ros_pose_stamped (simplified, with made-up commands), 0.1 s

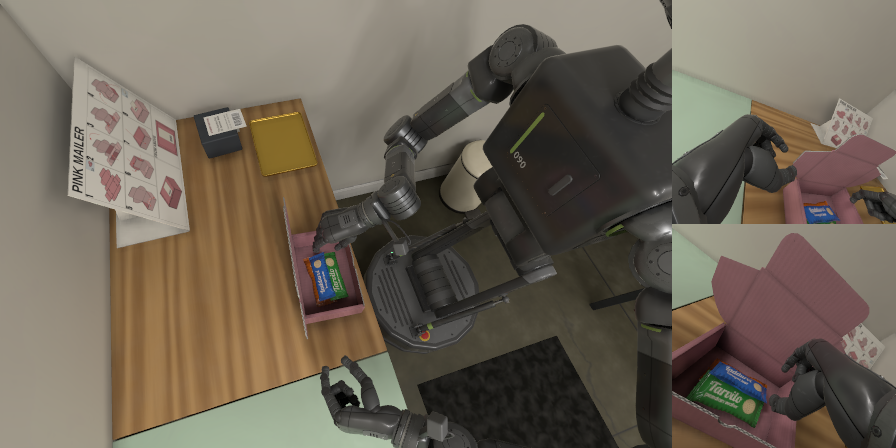R 455 -49 918, 26 -1 -97, 96 -5 26, 23, tips 15 20 124, 15 74 125, 6 43 74, -10 40 66, -22 39 59. L 518 217 1005, 14 -92 -37, -99 -15 0, 13, tips 15 -27 124, 15 -66 126, 7 -44 75, -10 -40 66, -22 -39 60. Base. Camera 561 227 1665, -17 -40 -90, -96 29 6
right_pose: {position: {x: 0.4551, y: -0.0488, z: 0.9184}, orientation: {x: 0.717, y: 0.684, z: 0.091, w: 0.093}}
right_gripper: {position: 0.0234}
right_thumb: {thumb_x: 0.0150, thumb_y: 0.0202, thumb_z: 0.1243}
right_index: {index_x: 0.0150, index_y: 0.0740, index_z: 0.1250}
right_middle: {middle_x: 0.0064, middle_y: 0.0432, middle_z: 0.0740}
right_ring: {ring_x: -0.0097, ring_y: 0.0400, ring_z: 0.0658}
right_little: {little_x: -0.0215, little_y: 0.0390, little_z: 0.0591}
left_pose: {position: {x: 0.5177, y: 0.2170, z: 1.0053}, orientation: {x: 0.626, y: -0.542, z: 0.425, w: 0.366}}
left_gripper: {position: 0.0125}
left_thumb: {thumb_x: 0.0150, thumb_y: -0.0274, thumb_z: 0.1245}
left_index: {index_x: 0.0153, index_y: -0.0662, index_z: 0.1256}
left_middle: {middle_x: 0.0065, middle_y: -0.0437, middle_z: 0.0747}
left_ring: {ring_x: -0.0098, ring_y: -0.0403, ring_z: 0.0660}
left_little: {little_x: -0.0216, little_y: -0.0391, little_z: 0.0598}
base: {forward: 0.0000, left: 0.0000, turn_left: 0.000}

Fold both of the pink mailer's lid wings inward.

right_pose: {position: {x: 0.4364, y: -0.0864, z: 0.9298}, orientation: {x: 0.680, y: 0.698, z: 0.163, w: 0.152}}
right_gripper: {position: 0.0180}
right_thumb: {thumb_x: 0.0151, thumb_y: 0.0253, thumb_z: 0.1237}
right_index: {index_x: 0.0150, index_y: 0.0694, index_z: 0.1248}
right_middle: {middle_x: 0.0064, middle_y: 0.0442, middle_z: 0.0738}
right_ring: {ring_x: -0.0098, ring_y: 0.0410, ring_z: 0.0659}
right_little: {little_x: -0.0211, little_y: 0.0390, little_z: 0.0594}
left_pose: {position: {x: 0.5170, y: 0.2161, z: 1.0059}, orientation: {x: 0.626, y: -0.542, z: 0.425, w: 0.365}}
left_gripper: {position: 0.0127}
left_thumb: {thumb_x: 0.0151, thumb_y: -0.0271, thumb_z: 0.1245}
left_index: {index_x: 0.0152, index_y: -0.0665, index_z: 0.1257}
left_middle: {middle_x: 0.0065, middle_y: -0.0436, middle_z: 0.0748}
left_ring: {ring_x: -0.0098, ring_y: -0.0400, ring_z: 0.0667}
left_little: {little_x: -0.0206, little_y: -0.0391, little_z: 0.0593}
